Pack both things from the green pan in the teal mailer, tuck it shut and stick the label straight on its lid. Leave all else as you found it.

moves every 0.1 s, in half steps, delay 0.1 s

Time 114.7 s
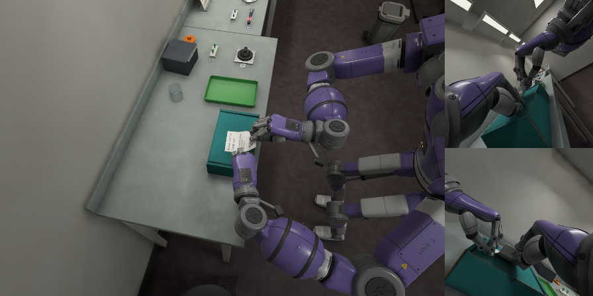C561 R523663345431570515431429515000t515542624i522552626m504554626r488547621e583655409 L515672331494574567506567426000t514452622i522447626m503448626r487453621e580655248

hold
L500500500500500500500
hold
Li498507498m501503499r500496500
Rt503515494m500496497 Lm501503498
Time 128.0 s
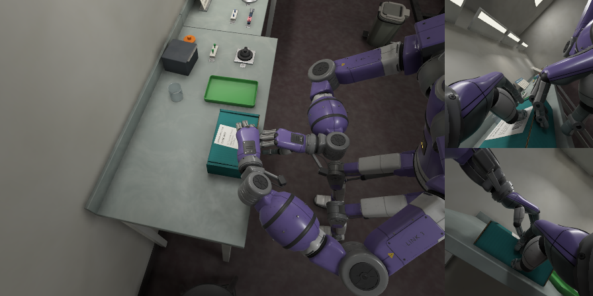C561 R531680344430571513431429513019t515529625i521564625m504564625r488565622e589665410 L518668351494574567506567426014t517468624i521439626m504439625r487438622e576656255

R498502500m500504501 L502510502t503515502
L496496502t502515502
L486480503
Rm500504501 L458480505t500511501
L428488508t498505500
L413496513t497491499e454482568
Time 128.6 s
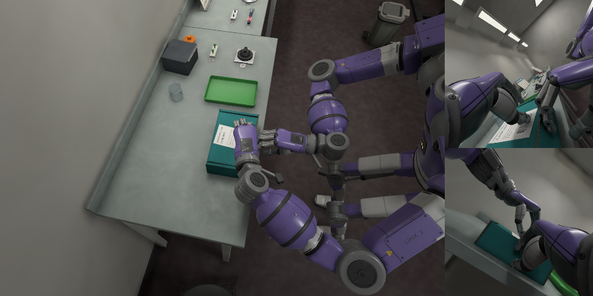C561 R531680344430571513430429513021t515529625i521564625m504567626r488565622e589665410 L513665351495574567506567426027t519481626i521439626m504439625r487438622e571655260

Rm500501500 L413498513t497487498e452474574
Rm501500500 L427502512
Rm500499500 L445510509t499493499
L468518505
Rm500498499 L488522501
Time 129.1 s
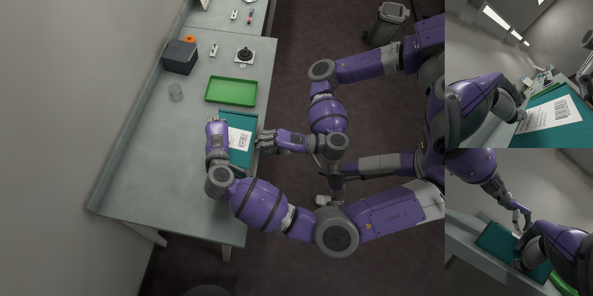C561 R531680344431571513430429513021t515529625i521564625m504567626r488565622e589664410 L495666354496574567506567426015t516469625i521439626m504439625r487438622e562650275

L498522500
L500520500t499502500
L500516502
Lt498507501
Lt498509502
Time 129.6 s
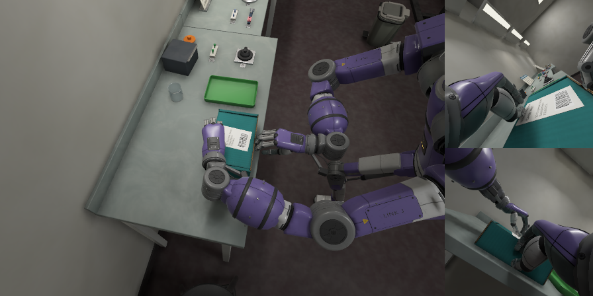C561 R531680344431571513430429513020t515529625i521564625m504565625r488565622e589664410 L494669354495574567506567426007t516461622i521439626m504439625r487438622e562651278

Lt498511503
L500510500t498512503
Lt498513503
R500500500 L500508500t497514503
R506496499 L500498498t497515503
R514494497 L499486494t497516503
R518492497 L499474486t497515503
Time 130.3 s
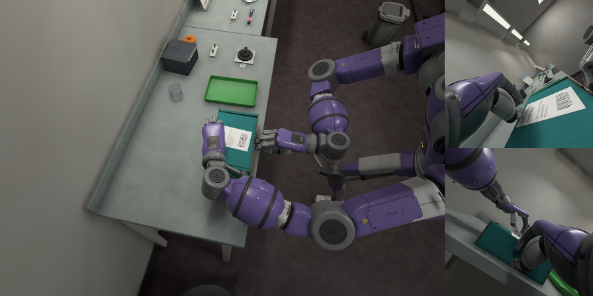C561 R532680344431571513430429513020t515529625i521564625m504565625r488565622e589664410 L494668354495574567506567426012t515466624i521439626m504439625r487438622e562651278

R518492497e506512498 L500464480t498512502
R518492497e510516497 L500462478t500501501
R518492497e512518495 L500464476t502492499
R518490497e512516495 L501478484t502490498
R516494499e512514495 L501490492t502492498
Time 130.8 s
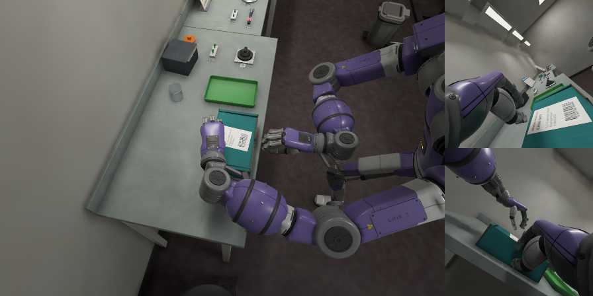C561 R536678343431571513430429513020t515529625i521564625m504565625r488565622e591667409 L494660349495574567506567426020t514474626i521439626m504439625r487438622e562648273

R510496499e508510497
hold
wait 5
R502500500
hold
hold
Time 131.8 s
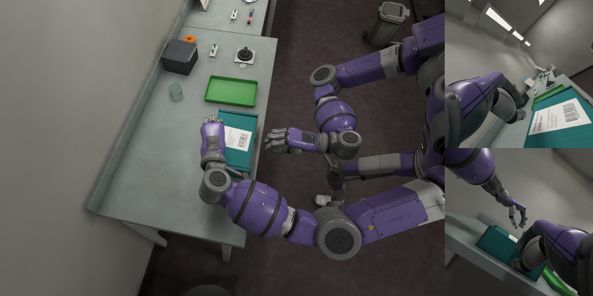C561 R538677343431571513430429513020t515529625i521564625m504565625r488565622e593669409 L494659349495574567506567426014t515468624i521439626m504439625r487438622e562647272

hold
R504472502t500495499i500505500m500504500r500505500e506508498 L512484473t500506500i500494500m500494500r500494500
R507440507t500489499i500511500m500510500r500511500e513516493 L526468446t500511500i500488500m500488500r500490500
R507416515t500485499i500516500m500515500r500512500e508508495 L536454423t500516500i500483500m500484500r500488500
R500410528t500482500i500518500m500518500r500513500e490488505 L541452416t500518500i500482500m500483500r500485500
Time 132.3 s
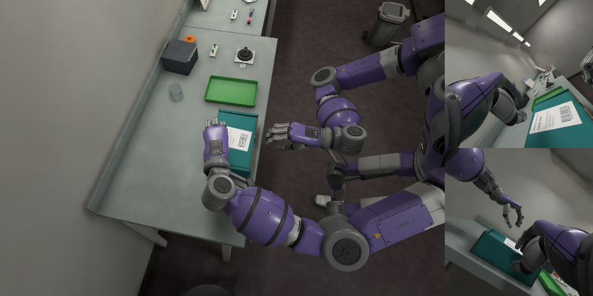C561 R539669344431571513430430513033t515523624i521571625m504571625r488572622e594671408 L497655342495574567506567426029t515475624i521431626m504431625r487431622e564647267

R486418545t500482500i500518500m500518500r500516500e482472526 L541450414t500519500i500482500m500482500r500481500e538478423
R473430560t500481500i500518500m500518500r500518500e486466543 L541452414t500519500i500482500m500481500r500480500e538476429
R464436569t500483500i500513500m500516500r500520500e493464557 L538454423t500518500i500482500m500481500r500482499e537476441
R462440573i500509500r500513499e499464558 L531464437t500513500r500487499
R460442574i500505500e503464558 L517478464r500492500
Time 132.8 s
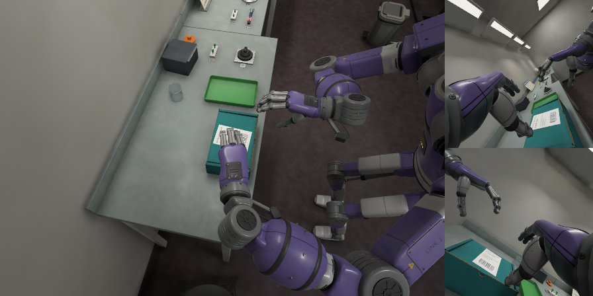C561 R534650358431571513430430512088t514495624i521597626m504598625r488598622e592665416 L507642321495574567506567426087t515504625i521401626m504403625r487404622e574642248

R458442576r500502500e505464558 Lr500496500
R460446572e508464553
R462446571e510464549
R467450563e510468543
R472460552e509474533
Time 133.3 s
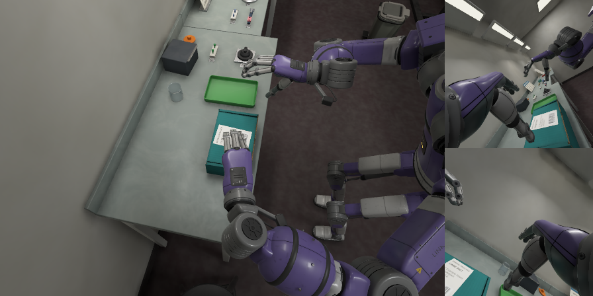C561 R523634378431571513430430513094t514492624i521601626m504601625r488602622e593654432 L509641318495574567506567426094t515508624i521399626m504399625r487398622e576640245

R483476532
hold
hold
hold
hold
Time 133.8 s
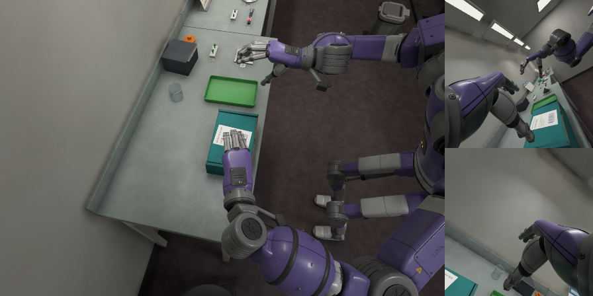C561 R521631382431571513430429513094t514492624i521601626m504601625r488602622e594652434 L509641318495574567506567426094t515508624i521399626m504399625r487398622e576640245

hold
hold
hold
hold
hold
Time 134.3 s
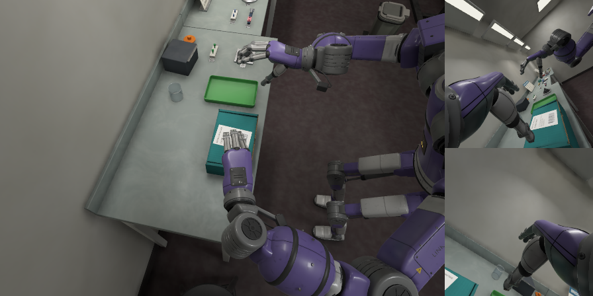C561 R521631382431571513430429513094t514492624i521601626m504601625r488602622e594652434 L509641318495574567506567426094t515508624i521399626m504399625r487398622e576640245

done
